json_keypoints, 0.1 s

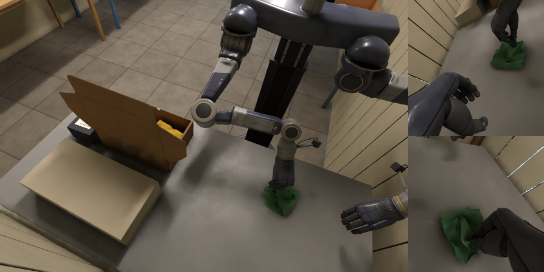R 391 131 830, -5 -2 -100, 93 37 -5, 0, tips 13 47 124, 22 53 127, 3 45 124, -13 47 121, -28 49 109. L 452 364 902, 0 0 -100, -53 85 0, 40, tips 15 -19 124, 21 -74 126, 4 -74 126, -12 -75 122, -27 -77 109. Base. Camera 858 -24 1642, -55 -21 -81, -40 92 4
{"right": {"points": [396.4, 134.2, 949.4, 381.3, 127.7, 830.1, 399.9, 135.1, 829.0], "thumb": [13.5, 46.6, 124.4], "index": [22.0, 53.2, 126.5], "middle": [3.0, 44.8, 124.3], "ring": [-12.9, 47.0, 121.2], "little": [-27.6, 48.9, 108.9]}, "left": {"points": [452.1, 365.0, 1022.2, 436.1, 389.9, 902.1, 467.5, 339.0, 902.2], "thumb": [15.1, -19.3, 124.3], "index": [21.0, -74.4, 125.6], "middle": [4.1, -74.0, 125.6], "ring": [-12.5, -74.9, 121.9], "little": [-27.5, -77.1, 108.8]}, "base": [0.0, 0.0, 0.000]}

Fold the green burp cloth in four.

{"right": {"points": [398.8, 131.6, 948.8, 384.3, 125.3, 829.4, 402.5, 133.6, 828.4], "thumb": [20.4, 83.5, 104.1], "index": [18.7, 28.8, 115.1], "middle": [5.4, 36.7, 119.2], "ring": [-12.9, 47.4, 121.2], "little": [-27.5, 48.8, 108.9]}, "left": {"points": [452.1, 365.0, 1022.2, 436.1, 389.8, 902.1, 467.5, 339.0, 902.3], "thumb": [15.2, -19.1, 124.3], "middle": [4.1, -74.0, 125.5], "ring": [-12.4, -75.0, 121.9], "little": [-27.5, -77.3, 108.8]}, "base": [-0.1, -0.1, 0.000]}
